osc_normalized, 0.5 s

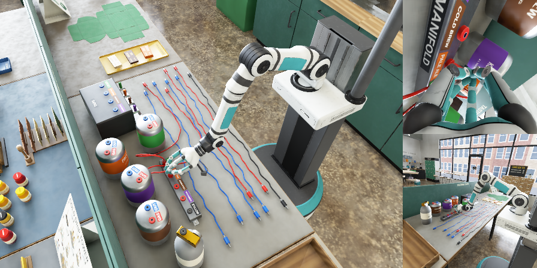R 773 8 83, 92 0 -40, 36 -43 83, 12, tips 0 -5 143, 5 4 142, 12 14 150, -6 18 149, -12 9 143. Base. Camera 1008 744 1285, -30 -56 -78, -88 48 0

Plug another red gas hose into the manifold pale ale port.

[0.008, -0.005, 0.073, -0.002, 0.013, 0.001, 1.00, 0.000, 0.000, 0.000, 0.000, 0.000, 0.000, -0.006, -0.009, -0.007, 0.011, -0.012, -0.005, 0.007, 0.004, -0.005, 0.000, 0.000, 0.000]
